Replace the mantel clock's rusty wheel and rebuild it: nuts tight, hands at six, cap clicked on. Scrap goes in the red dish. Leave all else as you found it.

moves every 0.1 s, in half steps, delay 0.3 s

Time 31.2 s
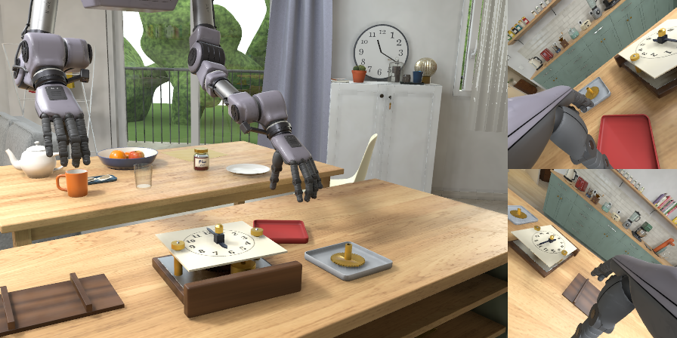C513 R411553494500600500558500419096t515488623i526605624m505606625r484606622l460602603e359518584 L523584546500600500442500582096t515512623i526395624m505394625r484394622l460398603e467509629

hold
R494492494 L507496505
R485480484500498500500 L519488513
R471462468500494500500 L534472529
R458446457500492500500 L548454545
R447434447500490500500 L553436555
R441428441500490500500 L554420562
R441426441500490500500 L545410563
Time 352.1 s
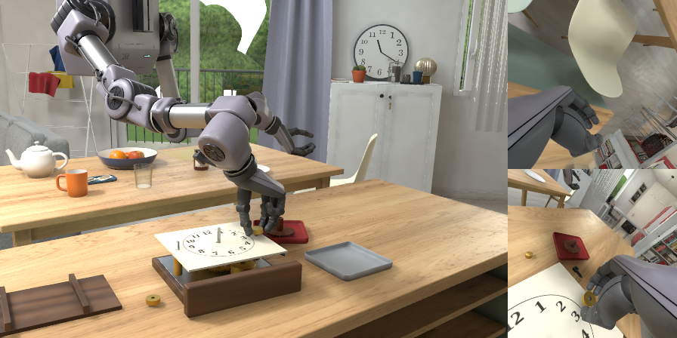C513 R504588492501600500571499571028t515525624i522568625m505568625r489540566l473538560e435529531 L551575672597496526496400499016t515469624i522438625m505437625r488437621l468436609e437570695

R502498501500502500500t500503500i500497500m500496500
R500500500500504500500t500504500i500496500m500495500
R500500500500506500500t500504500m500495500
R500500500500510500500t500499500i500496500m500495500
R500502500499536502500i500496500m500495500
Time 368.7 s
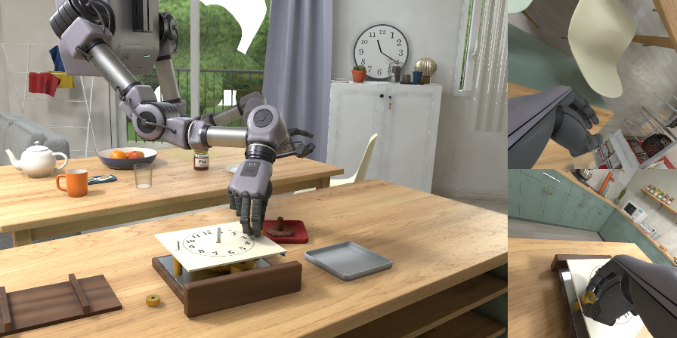C513 R503589492501600500451501413016t513531624i522563625m505561625r488542556l472540551e447539558 L551575673597496526496400499016t515469624i522438625m505437625r488437621l468436609e437570695

Rt504520493i499490497m500492496
R503500499500490500500t501509498i500496499m500497499
R503500499502454501500t500499500i500501500m500501500
R503500499502416501500
R502500501500398500500
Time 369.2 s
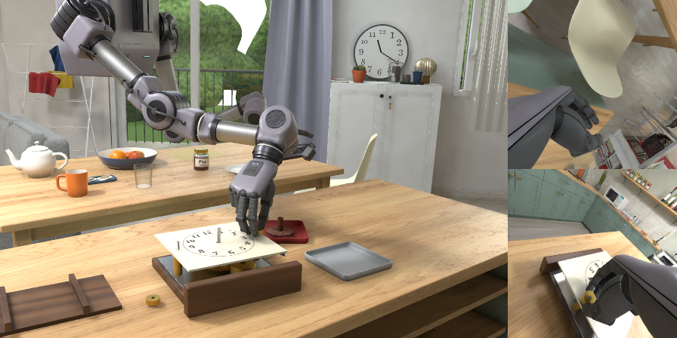C513 R503589493500600500446500416016t515531625i522564625m505561625r488543556l472540551e448539558 L551575673597496526496400499016t515469624i522438625m505437625r488437621l468436609e437570695

R500500500498392499500t500499500i500501500m500500499
R500500500498392499500t500498500i500502500m500502500
R500500500500394500500t500496500i500504500m500504500
R502498501500396500500t500496500i500503500m500504500
R500498500500394500500i500501500r500499502l500499502
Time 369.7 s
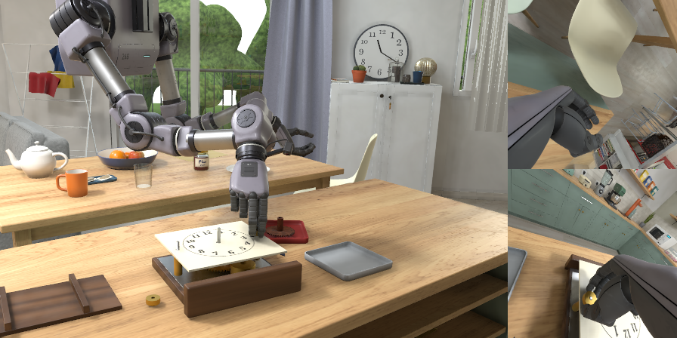C513 R503589492500600500519500402021t515528625i522566625m505564625r488543556l472540551e428555558 L551575673597496526496400499016t515469624i522438625m505437625r488437621l468436609e437570695

R498500499501392498500t500499500i500499500m500501500r500499505l501498505
R498500499503392499500t500501500r500498507l501497506
R498500499502394501500r500498506l500498505
R499498497502394501500r500499505l500500504
R499500497502396501500
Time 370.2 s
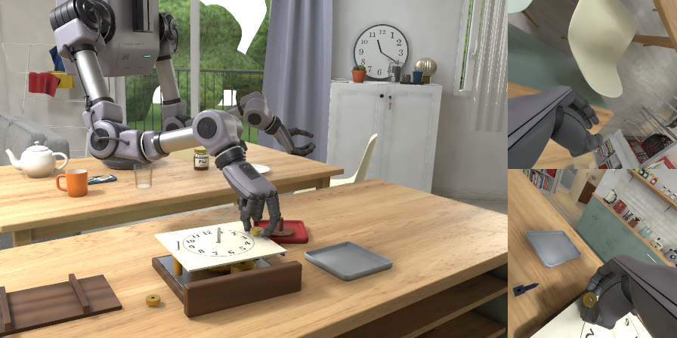C513 R504589493500600499590500457029t514524625i522568625m505568625r488541559l473539554e414554544 L551575673597496526496400499016t515469624i522438625m505437625r488437621l468436609e437570695

R499498497503398499500r500500502
R501498498503406499500l500500501
R499498497502422501500
R499498502502448501500
hold
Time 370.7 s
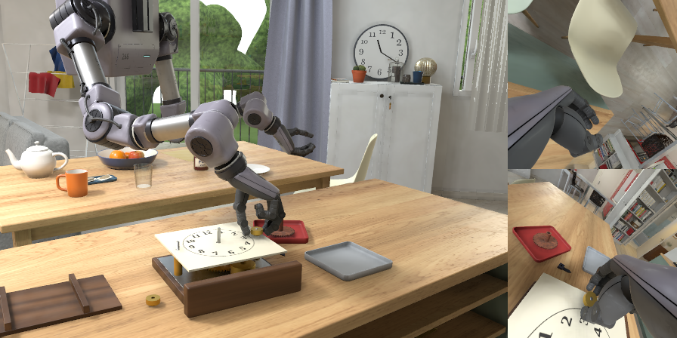C513 R503589493500600499589500546027t515525625i522568625m505568625r489540565l473538559e426539532 L551575673597496526496400499016t515469624i522438625m505437625r488437621l468436609e437570695

R497500503499494502500
R497502501
hold
hold
R500500500500502500500t500503499i500499500
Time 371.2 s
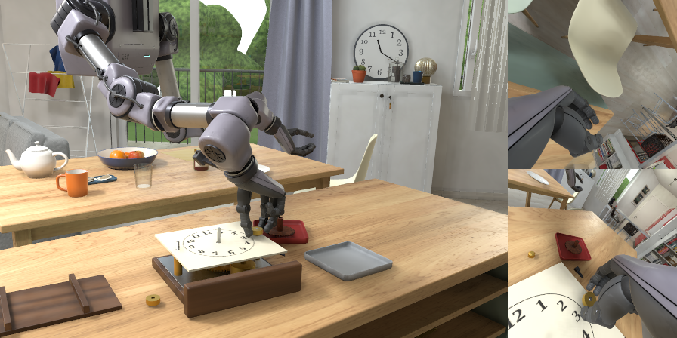C513 R503589493500600500570500571027t515525625i522568625m505568625r489540566l473538560e435529531 L551575673597496526496400499016t515469624i522438625m505437625r488437621l468436609e437570695

R500500500500504500500t500506499i500496500m500496500
R501500498500504500500i500495500
R503500499500510500500t501500500i500495500m500496500
R503500499500536500500m500496500
R500500500500564500500t500499500i500500499m500496500
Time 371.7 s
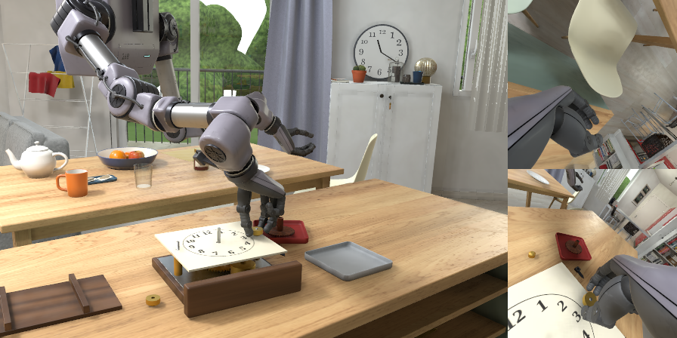C513 R503589493500600500572500570023t514528624i522566625m505566625r489540566l473538560e434530531 L551575673597496526496400499016t515469624i522438625m505437625r488437621l468436609e437570695

R497502503500584500500i500501500m500495500
R499502504500596500500t500503500i500498500m500499500
R501502503500604500500t501511498i499494499m500495498r500500499l500500499
R500502500501606498500t502519494i499490497m500491495r500500497l500500497
R500500500499606497500t503523492i499488496m500489494
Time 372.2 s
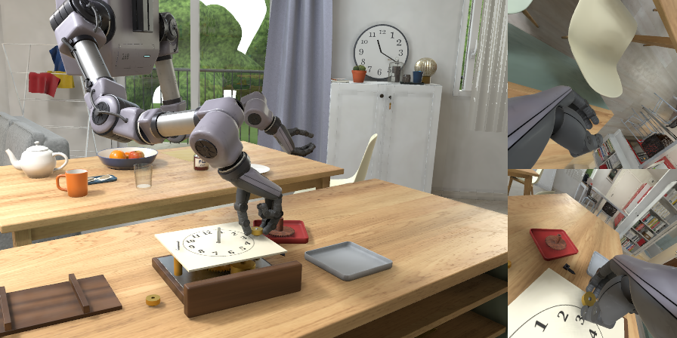C513 R504589493499600500595501530021t515527624i522564625m505562626r489540566l473538560e418546535 L551575673597496526496400499016t515469624i522438625m505437625r488437621l468436609e437570695

R500500500498606499500m500489495r500500497l500500498
R502500501499606502500i499487496m500488495r500500497l500500498
R503500499499606502500l500500498
R503500499499606502500r500500497l500500498
R502500501497604501500
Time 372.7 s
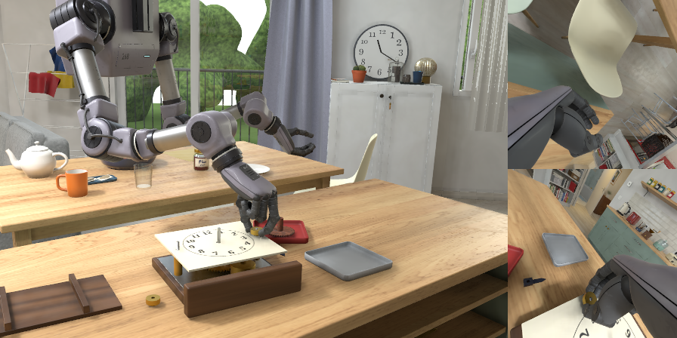C513 R504589493501600501581500442017t514530624i522563625m505562625r489540562l473538556e417557550 L551575673597496526496400499016t515469624i522438625m505437625r488437621l468436609e437570695

R502500501499606504500r500501497l500501498
R502500501499606504500
R502500501499606502500
R500500500499604502500t504522493r500501499l500501498
R499498502501570503500
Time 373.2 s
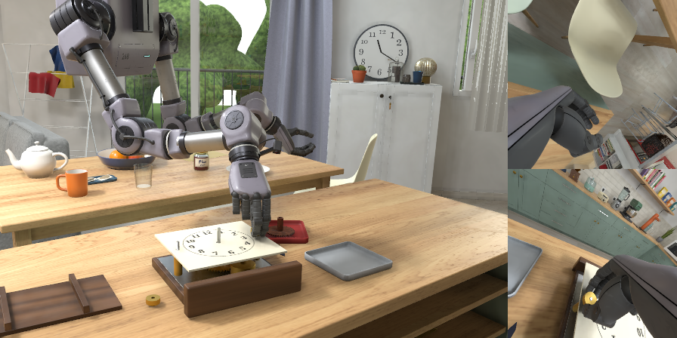C513 R504589492501600501503501400017t514530624i522562625m505561625r488541558l473538553e435550559 L551575673597496526496400499016t515469624i522438625m505437625r488437621l468436609e437570695

R501498503501532503500
Rr500501499l500501499
hold
Rt503519494i499489496m500491496
Rt501508498i500495499m500496499
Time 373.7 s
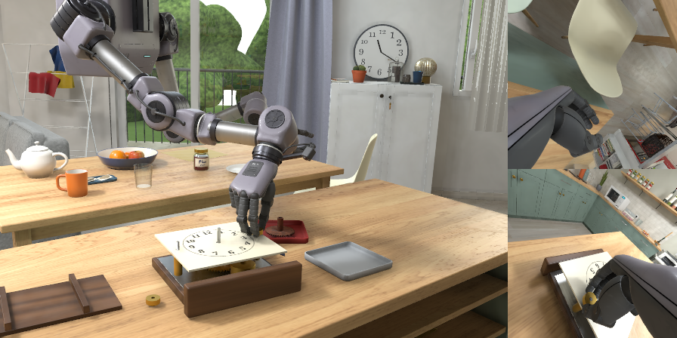C513 R504589492501600500446500416017t514530624i522562625m505561625r488542556l472540551e448537558 L551575673597496526496400499016t515469624i522438625m505437625r488437621l468436609e437570695

R501500503500494500500t500499500i500501500m500499500r500499501l500499500
R502500501500462500500m500501500
R502502501500424500500t500499500
R499502502500400500500t500499500i500500499m500500499
R499500502500392500500t500498500i500502500m500501499
R502498501500394500500t500496500i500504500m500503499
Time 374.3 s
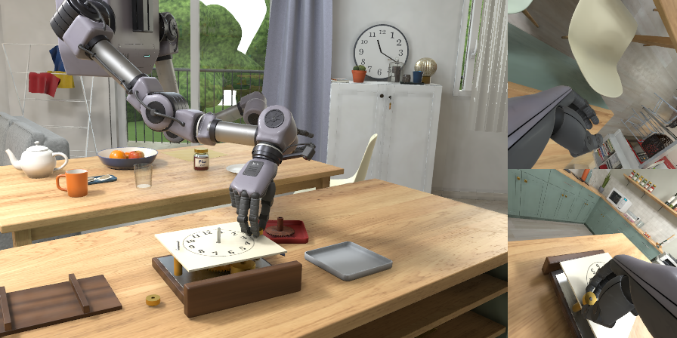C513 R504589492500600500460500408020t514528624i522564626m505563626r488542557l472539551e442545559 L551575673597496526496400499016t515469624i522438625m505437625r488437621l468436609e437570695

R500500500500392500500m500503499
R498500499501392498500t500499500m500502500
R498500499501392498500i500501500m500502500r500499503l500499504
R498500499501396498500r500499505l500499506
R498500499500396500500r500499506l500499506
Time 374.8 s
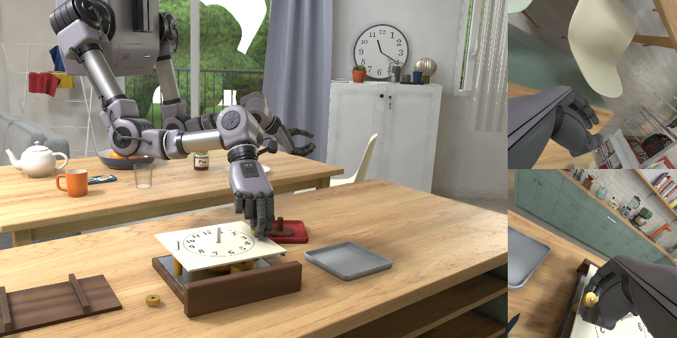C513 R504589493499600500551500414028t514524624i522568626m505567625r488542557l472539551e421557554 L551575673597496526496400499016t515469624i522438625m505437625r488437621l468436609e437570695

R498500499502394501500r500499506l500499505
R499498497503396499500t501501500
R499498497503396499500
R499500497502396501500r500500501
R499500497502406501500
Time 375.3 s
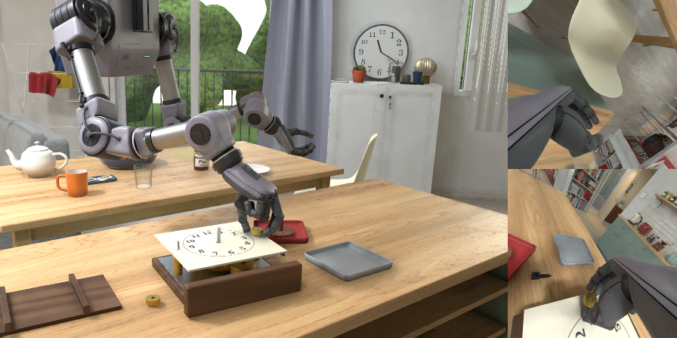C513 R504589493499600499599501490028t514525624i522568626m505568625r489540564l473538558e415550538 L551575673597496526496400499016t515469624i522438625m505437625r488437621l468436609e437570695

R501498498502418501500
R498498499502442501500
R499496502502474501500
R497500501500492500500
hold
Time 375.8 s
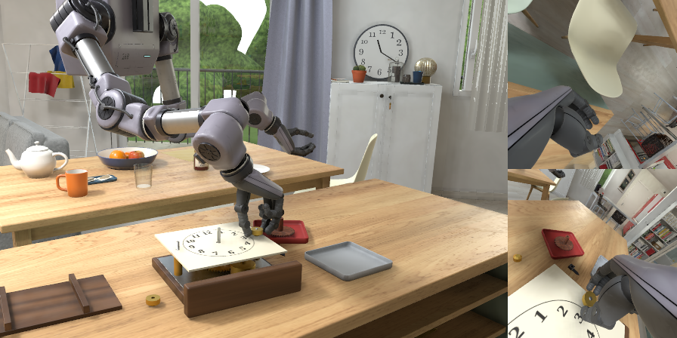C513 R504589492500600500575500566027t515526624i522568626m505568625r489540566l473538559e434530531 L551575673597496526496400499016t515469624i522438625m505437625r488437621l468436609e437570695

hold
Ri500499500
R500500500500502500500t500503500i500495500m500497501
R499500502500504500500t500505500i499494500m500496501
R499500502500504500500i499494500m500495500
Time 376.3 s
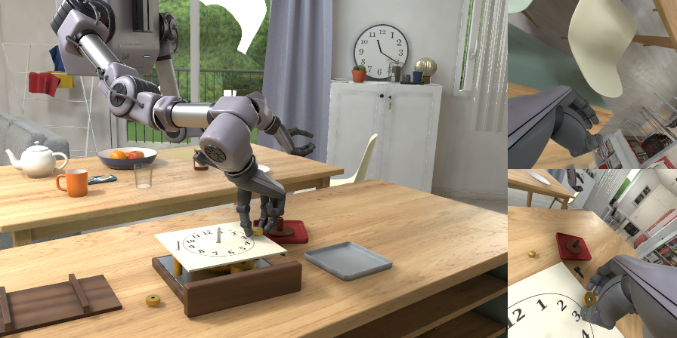C513 R503589492500600500571500571027t515526624i522568626m505568625r489540566l473538559e435529531 L551575673597496526496400499016t515469624i522438625m505437625r488437621l468436609e437570695

R500500500500510500500t500499500i499494500m500494500
R501502498500536500500i500499500m500494500
R500502500500562500500i500499499m500497500
R497502501500584500500t500510498i499494498m500498498
R498500499500596500500t501518495i499489497m500494496r500500497l500500498
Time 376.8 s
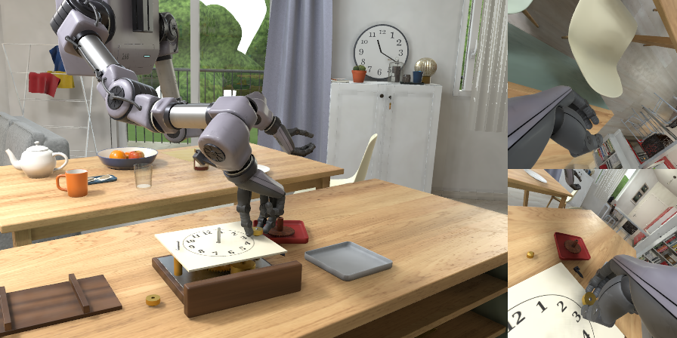C513 R504589493500600500575500566020t515527625i522562626m505563626r489540566l473538559e430534532 L551575673597496526496400499016t515469624i522438625m505437625r488437621l468436609e437570695

R500500500500606500500t502525492i499485495m500490494
R500500500501604498500t503523493m500489495r500500497l500500497
R500500500500606500500t504522493r500500497
R500500500498606499500l500500498
R500500500497604501500t505521493r500500497l500500498
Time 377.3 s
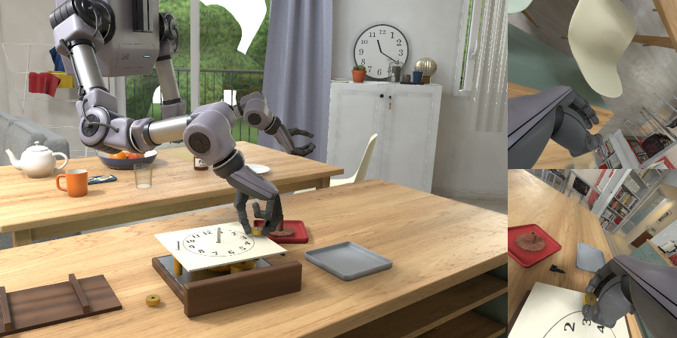C513 R504589493499600500600501494017t513529624i522562626m505561625r489540563l473538557e414552540 L551575673597496526496400499016t515469624i522438625m505437625r488437621l468436609e437570695

R500500500497606501500
R500500500499608502500i499485495r500501497l500501498
R500500500499604502500
R500500500499604502500
R500500500499604502500t504522493m500491496r500501499l500501498
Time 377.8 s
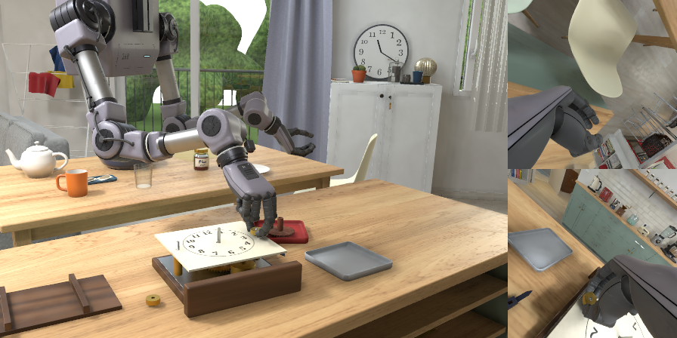C513 R504589492501600501554500416017t514530624i522562626m505561625r489540559l473538554e423556556 L551575673597496526496400499016t515469624i522438625m505437625r488437621l468436609e437570695

R502500501499606502500
R501500503501602503500
R499500502501572504500r500501499l500501499
hold
R499500502499508502500
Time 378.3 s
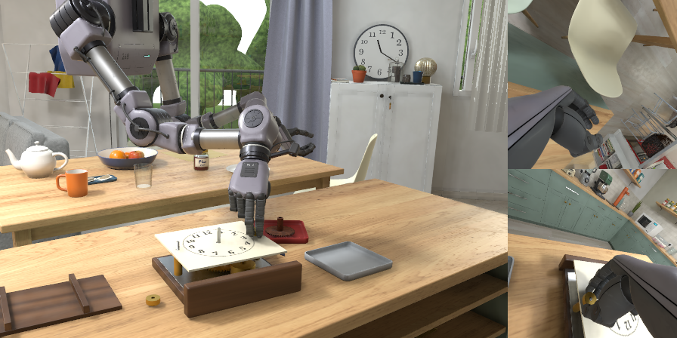C513 R504589492501600500466501406017t514529624i522562626m505561625r488542557l472539551e444542559 L551575673597496526496400499016t515469624i522438625m505437625r488437621l468436609e437570695

R501500503t504520493m500492497r500501500
Rt504515496i499488496m500495498
Rt503513496i499490496
R501500503502498501500t501505499i500496499m500498499
R501500503502492501500t499500500i500499500m500500499r500499500
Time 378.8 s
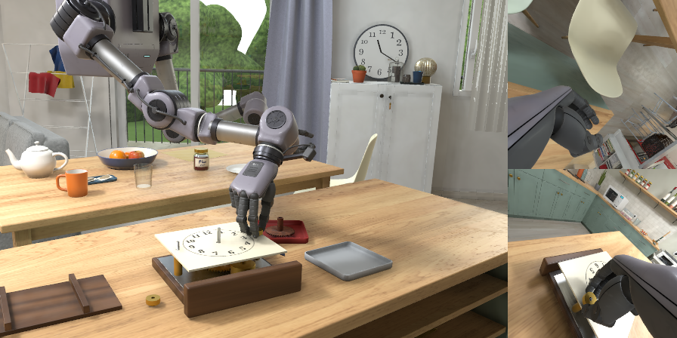C513 R504589492500600499445500416017t515529624i522562626m505561625r488543556l472540551e449537558 L551575673597496526496400499016t515469624i522438625m505437625r488437621l468436609e437570695

R502500501500462500500t499499500i500499500m500500499
R501502503500424500500i500500499
R499502502501400498500t500499500m500500499
R499500502501394498500t500498500i500502500m500501500
R502498501500394500500t500496500i500504500m500505500r500499502l500499502
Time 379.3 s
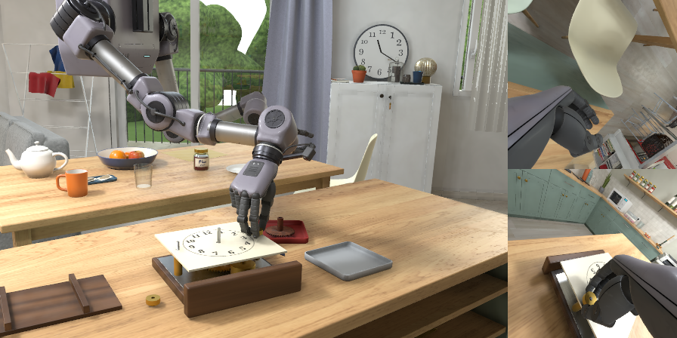C513 R504589492500600500461500408020t514528624i522564626m505563625r488542556l472540551e442545559 L551575672597496526496400499016t515469624i522438625m505437625r488437621l468436609e437570695

R500500500500394500500i500505500m500505501r500499505l500499504
R498500499500394500500t501499500i500503499r500499505l500499504
R498500499501394498500m500501500r500499506l500499505
R498498499501396498500i500499500r500499505l500499504
R498500499501394498500t500501500m500499500l500499504
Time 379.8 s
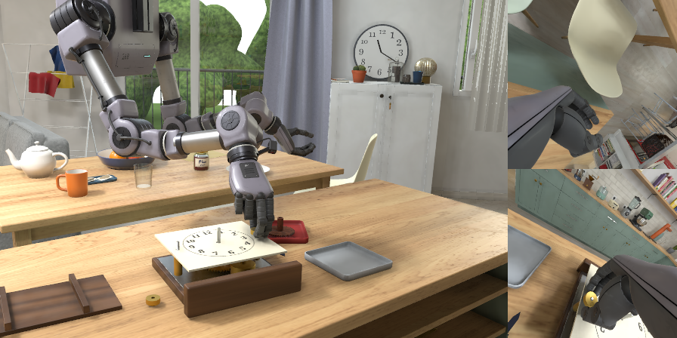C513 R504589493499600500551501414029t514524624i522569626m505568625r488541559l473539554e421557554 L551575673597496526496400499016t515469624i522438625m505437625r488437621l468436609e437570695

R499500497502394501500r500500502
R499498497502392501500
R499498497503394499500
R499498497503396499500
R499498497502406501500
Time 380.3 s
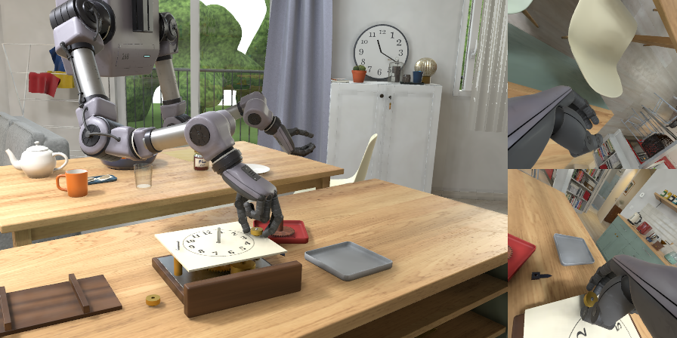C513 R503589493499600499599501490027t515526624i522568626m505568625r489540565l473538559e415550538 L551575673597496526496400499016t515469624i522438625m505437625r488437621l468436609e437570695

R501498498502420501500
R500498500502442501500
R499498502502470501500
hold
hold
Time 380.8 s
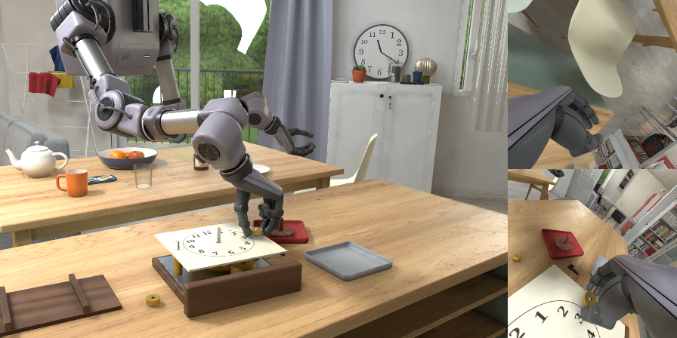C513 R503589492500600500576500565027t515526624i522568626m505568625r489540566l473538559e433531531 L551575673597496526496400499016t515469624i522438625m505437625r488437621l468436609e437570695

hold
hold
R500500500500502500500t500502500i500497500m500498500
R500500500500504500500t500505500i499494500m500495500
R500500500500504500500m500495500
R500500500500510500500t500499500i499494500m500495500
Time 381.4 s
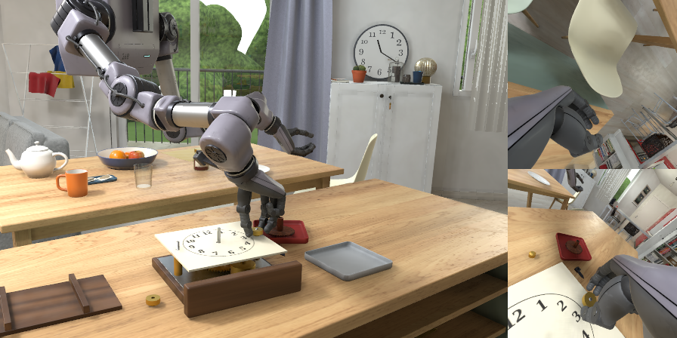C513 R503589493500600500571500571027t515526624i522568626m505568625r489540566l473538559e435529531 L551575673597496526496400499016t515469624i522438625m505437625r488437621l468436609e437570695

R501500498500536500500t500499500i500498500m500494500
R500502500500564500500t501509498i500496499m500497499
R497502501500584500500t502519495i499492497m500495497r500500497l500500497
R497502501500596500500t503525492i499487495m500491495
R499500502500604500500t503522493m500490495r500500497
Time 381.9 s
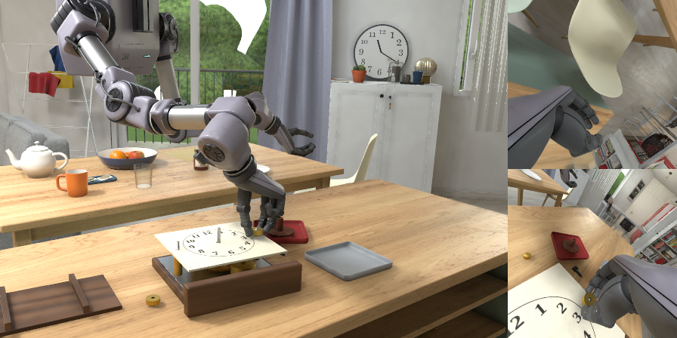C513 R504589493500600500582500557020t515526625i522563626m505561626r489540566l473538559e426538532 L551575673597496526496400499016t515469624i522438625m505437625r488437621l468436609e437570695

R502500501498604499500r500500497l500500498
R502500501498606499500t504520493l500500498
R502500501498606499500t505521493r500500497l500500498
R502500501498608499500
R502500501498606499500r500501497l500501498
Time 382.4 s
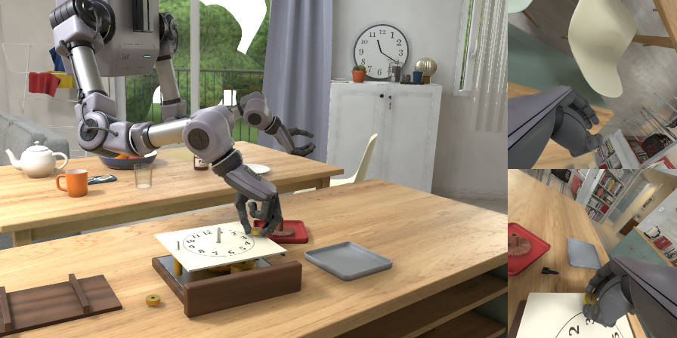C513 R503589493499600500597501476017t513530624i522562625m505561625r489540561l473538556e414554543 L551575673597496526496400499016t515469624i522438625m505437625r488437621l468436609e437570695

R502500501500604500500
R502500501499606502500
R502500501499606502500r500501498l500501498
R502500501499608502500
R502500501499606502500
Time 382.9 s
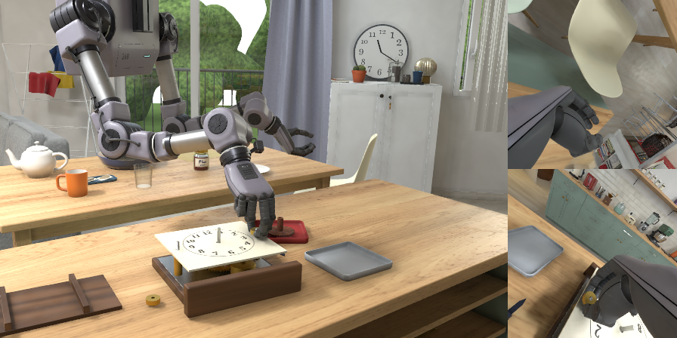C513 R504589492501600501539501408017t514530624i522563626m505561625r488541557l473539553e427555557 L551575673597496526496400499016t515469624i522438625m505437625r488437621l468436609e437570695

R502500501499602504500
R501498503499572504500
R501498503499534502500
hold
Rt505519494m500492497r500501500l500501500
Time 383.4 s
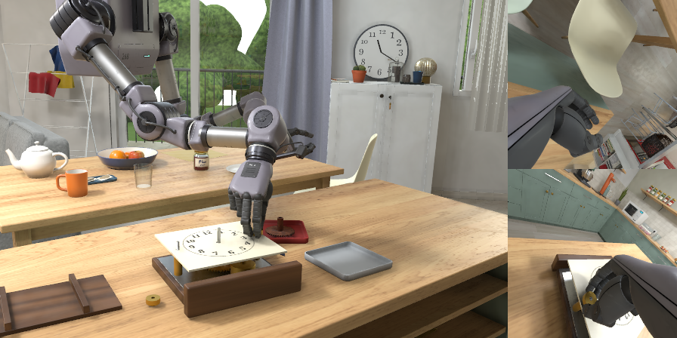C513 R504589492500600500452500412017t514530624i522563625m505561625r488542556l472539551e447539558 L551575673597496526496400499016t515469624i522438625m505437625r488437621l468436609e437570695

Rt504512496i499491497m500495498
Rt501505499i500496499m500498499
R502500501500494500500t499500500i500499500m500500499r500499500l500499500
R502500501500462500500t499500500i500501500m500500499
R502500501500424500500t500499500m500500499
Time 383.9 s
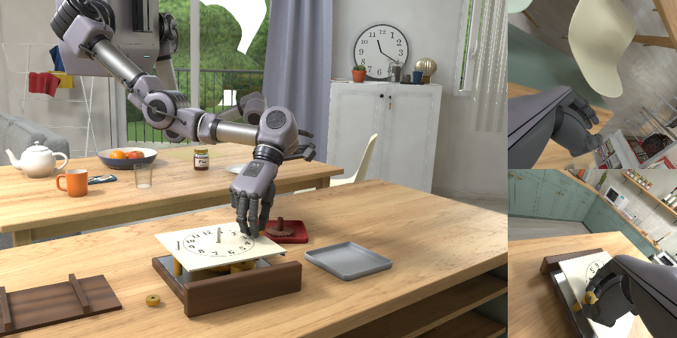C513 R503589492500600500446500416017t515530624i522563626m505562625r488543556l472540551e448537558 L551575673597496526496400499016t515469624i522438625m505437625r488437621l468436609e437570695

R499500502500400500500m500500499
R500500500500394500500t500498500i500501500m500501500
R502500501500394500500t500496500i500503500m500503501
R500500500501394498500t500497500
R497500501501396498500m500503500r500500501l500500501
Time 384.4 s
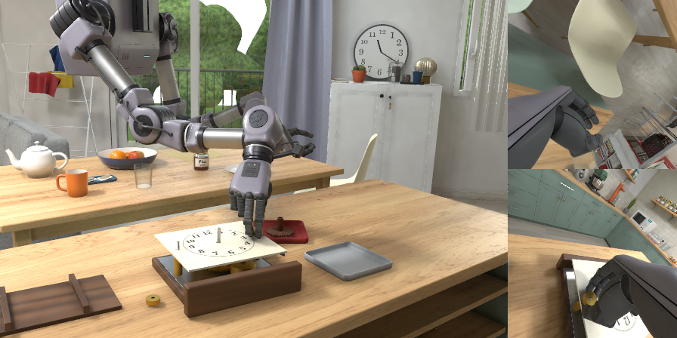C513 R503589492500600500496500400021t514528624i522565626m505564624r488542556l472539551e433552559 L551575673597496526497400499016t515469624i522438625m505437625r488437621l468436609e437570695

R498500499500394500500m500501500r500499504l500499503
R498498499500392500500t501500500m500501500r500498506l500499505
R499498497503394499500r500498506l500499505
R499500497503394499500r500499506l500499505
R499500497503394499500r500500504
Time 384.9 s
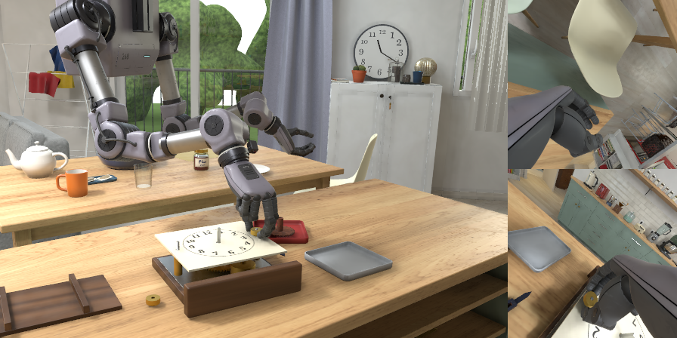C513 R504589493499600499579500438028t514525624i522568626m505567625r488541558l473539553e416556548 L551575673597496526496400499016t515469624i522438625m505437625r488437621l468436609e437570695

R498500499502394501500
R499498497502394501500l500500501
R499498497502404501500r500500501
R501498498502420501500
R499498502502442501500
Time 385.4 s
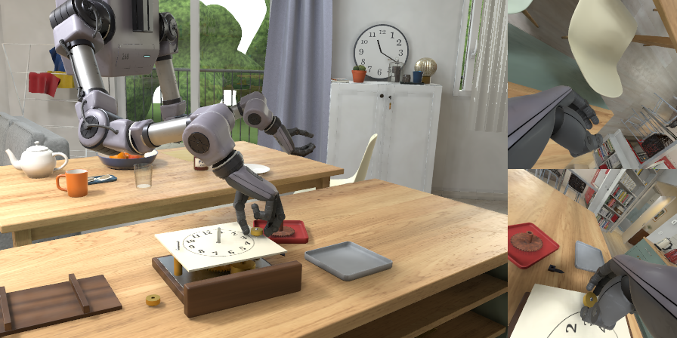C513 R503589493500600499596501527028t515525624i522568626m505568625r489540565l473537559e421543534 L551575673597496526496400499016t515469624i522438625m505437625r488437621l468436609e437570695

R499498502502472501500
R497500501
hold
R500500500500500500500i500498499
Rt500504500i499494499m500496500
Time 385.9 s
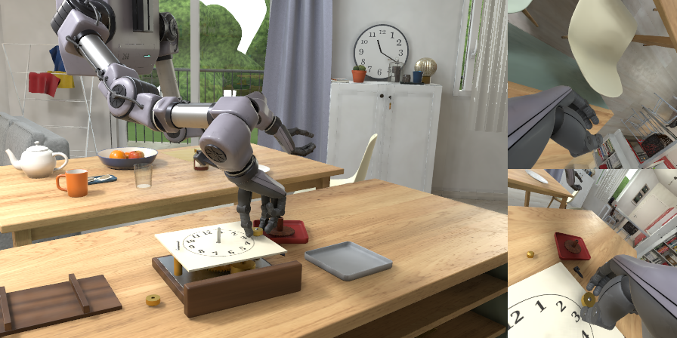C513 R503589493500600500571500571028t515525624i522568626m505568625r489540566l473537559e435529531 L551575673597496526496400499016t515469624i522438625m505437625r488437621l468436609e437570695

R500500500500502500500t500505500m500495500
R500500500500504500500i500496500m500495500
R500500500500506500500t500499500i500496500m500495500
R500500500500524500500t500502500i500501500m500499500
R498502499500554500500t501511497i500497499m500496498r500500498l500500499
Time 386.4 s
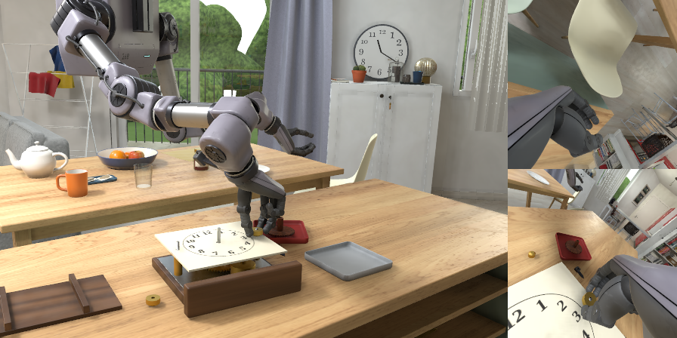C513 R503589493500600500572500570020t515528625i522563625m505564625r489540566l473537559e435529531 L551575673597496526496400499016t515469624i522438625m505437625r488437621l468436609e437570695

R498502499500578500500t502521494i499493497m500493496r500500497l500500497
R499502502500596500500t503523492i499488496m500491496r500500497
R501500503500606500500m500491496r500500497l500500497
R501500503498610499500i499487496m500490496r500500497l500500498
R501500503498614499500r500500497l500500498
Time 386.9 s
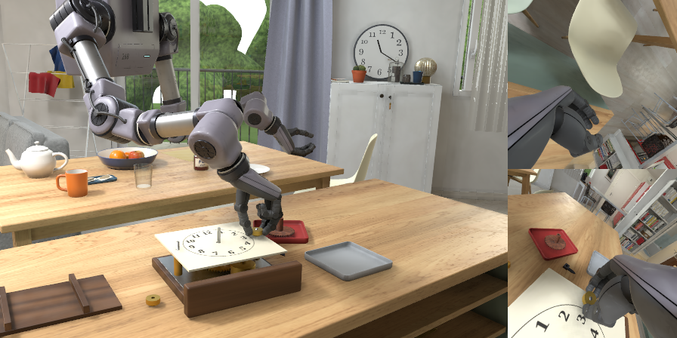C513 R503589492499600500596501527017t514530624i522563625m505562625r489540563l473538557e419545534 L551575673597496526496400499016t515469624i522438625m505437625r488437621l468436609e437570695

R502500501499612497500r500500497l500500498
R502500501500614500500
R502500501500614500500t505521493r500501497l500501498
R504500501499614502500
R502500501499612502500
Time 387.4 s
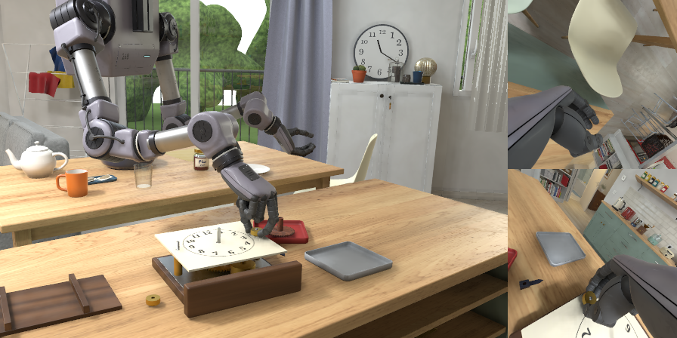C513 R503589492500600501576500435016t514531624i522564625m505562625r489540559l473538554e417557550 L551575673597496526496400499016t515469624i522438625m505437625r488437621l468436609e437570695

R504500501499600504500r500501499l500501499
R504500501497558503500
R502498501497522501500
Rm500491496r500502499l500501499
R502500501t504520493
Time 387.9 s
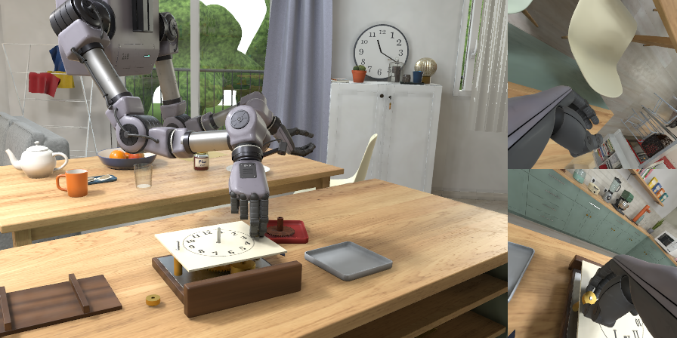C513 R503589492501600500501500400017t514530624i522563625m505561625r488542556l472539552e433552560 L551575673597496526496400499016t515469624i522438625m505437625r488437621l468436609e437570695

Rt502512497i499492498m500495498r500501500
R502500501501498503500t501503500i500498500m500499500r500499501l500499500
R502500501502482501500t500499500i500501500m500501500l500499501
R502500501502442501500r500499500
R501502503500406500500t500500499i500501499m500501499
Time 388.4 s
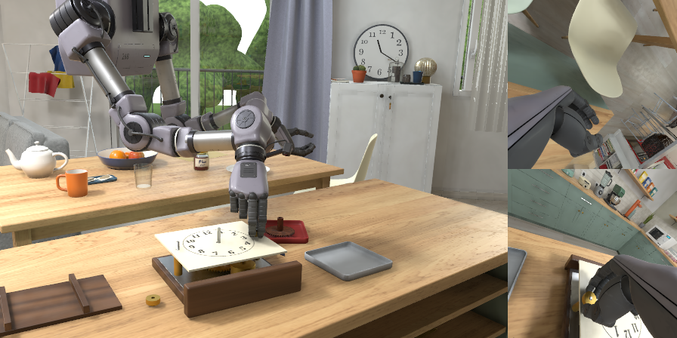C513 R503589492500600500500500400018t514530624i522564626m505562625r488543556l472540551e434552560 L551575673597496526496400499016t515469624i522438625m505437625r488437621l468436609e437570695

R499500502500388500500t500500499i500501500
R499500502501388498500t500497500i500504500m500503500
R500498500501384498500i500503500
R498500499501384498500t500497500
R498498499501386498500t500499500m500501500r500499501l500500501
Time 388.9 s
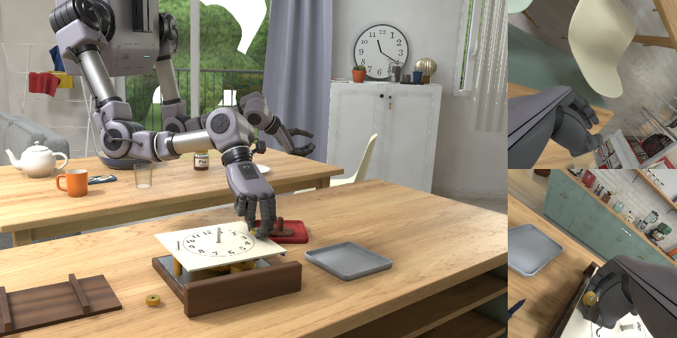C513 R504589493499600500569501428023t514527624i522566625m505565625r488542556l473539552e419557552 L551575673597496526496400499016t515469624i522438625m505437625r488437621l468436609e437570695

R498498499500386500500m500501500r500499505l500499504
R499498497502386501500t501501500m500501500r500498506l500499505
R499498497502392501500m500501500r500499506l500499505
R499498497503404499500r500499505
R498500499502420501500l500500502
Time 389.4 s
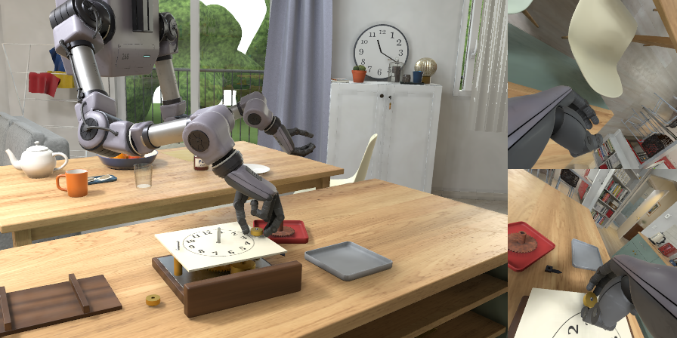C513 R503589493499600499598501520027t514525624i522568625m505567625r489541560l473538555e418547536 L551575673597496526496400499016t515469624i522438625m505437625r488437621l468436609e437570695

R499498502502446501500r500500502
Rl500500501
hold
R497502501
Rm500499500r500500501
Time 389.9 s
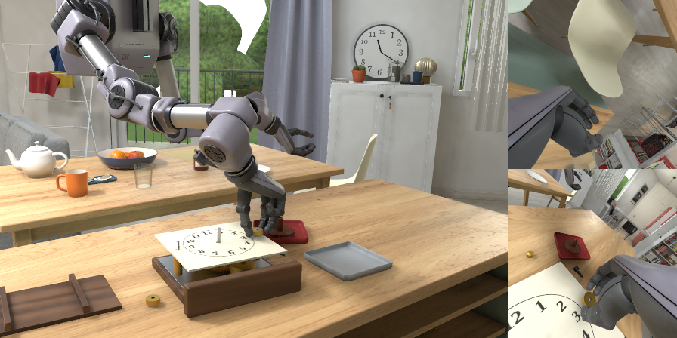C513 R504589493500600500571500571027t515526624i522568625m505568625r489540565l473538559e435529531 L551575672597496526496400499016t515469624i522438625m505437625r488437621l468436609e437570695

Rt500503500i500496500m500496500
R500500500500502500500t500504500m500495500
R500500500500504500500t500501500i500496500m500495500
R500500500500508500500t500498500i500496500m500495500
R500502500500530500500i500496500m500495500
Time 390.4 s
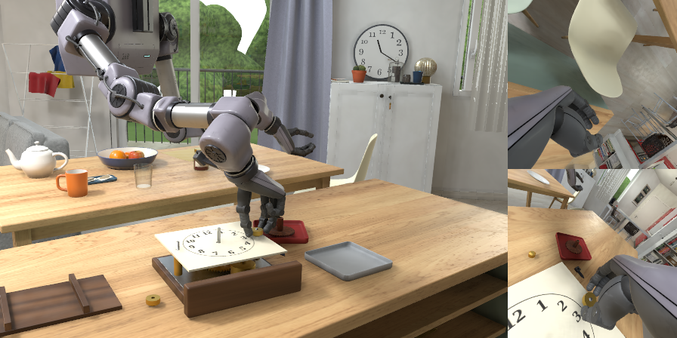C513 R503589493500600500571500570023t515527624i522565625m505564625r489540566l473538559e434530531 L551575673597496526496400499016t515469624i522438625m505437625r488437621l468436609e437570695

R498502499500558500500i500496500m500501500
R496504501500582500500t500502500i500499500m500499499
R497502501500594500500t501511498i500496499m500494498r500500498l500500499
R500502500500604500500t502519495i499492497m500489496r500500497l500500497
R499502497500604500500t502521493i499490496m500487494r500500497
